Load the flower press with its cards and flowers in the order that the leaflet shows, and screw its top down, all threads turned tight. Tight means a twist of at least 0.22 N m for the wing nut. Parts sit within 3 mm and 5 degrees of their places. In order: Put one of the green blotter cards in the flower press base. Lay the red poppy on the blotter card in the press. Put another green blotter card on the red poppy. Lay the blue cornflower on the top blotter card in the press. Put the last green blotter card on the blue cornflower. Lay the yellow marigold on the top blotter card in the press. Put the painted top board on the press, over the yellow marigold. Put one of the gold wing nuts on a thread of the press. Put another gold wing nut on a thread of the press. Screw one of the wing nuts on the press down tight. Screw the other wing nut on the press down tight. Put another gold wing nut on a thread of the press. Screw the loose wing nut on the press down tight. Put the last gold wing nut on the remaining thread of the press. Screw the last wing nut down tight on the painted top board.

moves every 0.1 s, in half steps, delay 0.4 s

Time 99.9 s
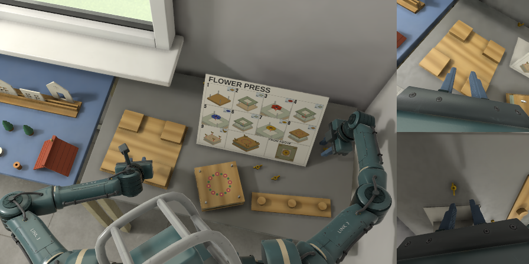C565 R610827393472596501500501400032e611752322 L450814376493578562599500510032e383761321

hold
R502502501501500498500
R506502502500502494500
R511506504500502487500
R515508507499502483500
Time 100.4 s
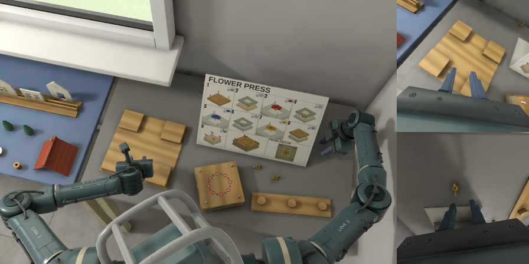C565 R610827394472596500500500400032e611752323 L450815378493579561599501510032e383761321

R517508507498504479500
R518508508499504477500
R518510508498504479500
R515508507500504481500
R511504504500502485500
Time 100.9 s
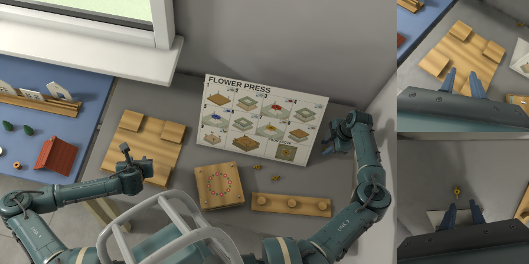C565 R612829395480598501499500400032e610752324 L450815378493579561599501510032e383761321

R508502500499500491500
R506502502499500496500
hold
hold
hold
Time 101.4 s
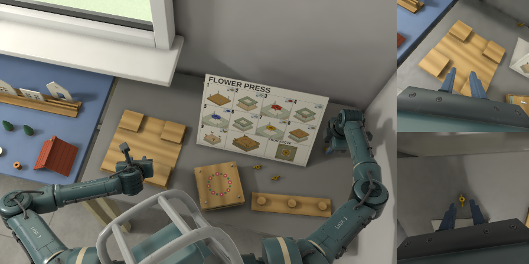C565 R616830397498600501496501400032e609751325 L450815378493579561599501510032e383761321

hold
R501508498500504500491
R501514498500508500500
R500522500500508500500
R499524502500506500500
R500522500
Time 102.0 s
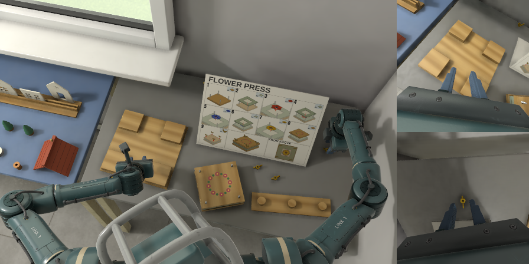C565 R617831397500600500494500400027e609751326 L450815378493579561599501510032e383761321

R500516500500502500486
R502508501500500500500
R500504500
R500504500
hold
